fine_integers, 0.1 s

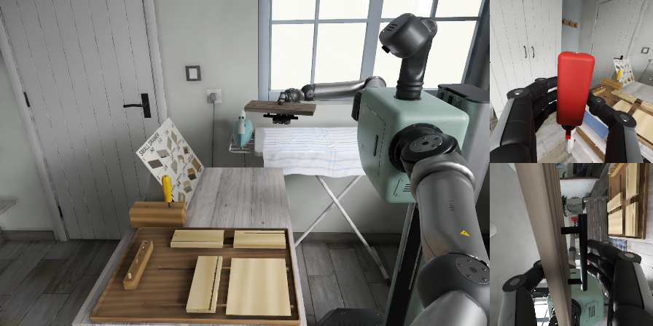R 374 -344 359, 25 97 -1, -1 -1 -100, 47, tips 0 -34 145, 23 31 146, 0 31 146, -23 31 146. L 575 662 288, 78 -62 0, -62 -78 0, 35, tips 0 28 144, 23 -25 147, 0 -25 147, -23 -26 146. Base. Camera 449 914 725, 5 -91 -42, -100 -5 -2
37435,-34425,35892,-15699,2031,-1960,4730,0,-3411,14474,2303,3088,14605,0,3089,14607,-2303,3092,14630,57496,66199,28802,18269,-6410,18364,3532,0,2764,14425,2303,-2511,14652,0,-2538,14662,-2303,-2578,14643,0,0,0

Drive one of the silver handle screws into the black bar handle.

38227,-33532,35017,-15681,2028,-1962,3250,0,198,13246,2303,1022,14045,0,1014,14030,-2303,993,14027,58170,64870,28786,18408,-6225,18497,2038,0,-641,12923,2303,-422,13952,0,-349,13871,-2303,-486,13943,0,0,0
